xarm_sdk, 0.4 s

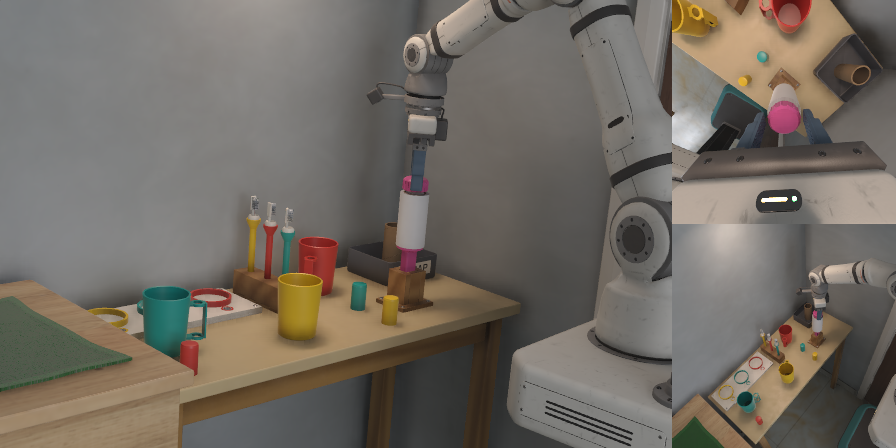R 590 -121 233, 0 0 -100, 63 -77 0, 54. Base. Camera -602 1440 645, 64 -73 -25, -74 -67 7
arm.set_servo_cartesian([590.3, -121.0, 233.3, 179.9, -0.2, 39.2])
arm.set_gripper_position(418)
base.move(0.0, 0.0, 0.0)

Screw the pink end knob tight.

arm.set_servo_cartesian([590.4, -121.0, 232.9, 179.9, 0.0, 95.3])
arm.set_gripper_position(423)
base.move(-0.2, 0.0, 0.0)
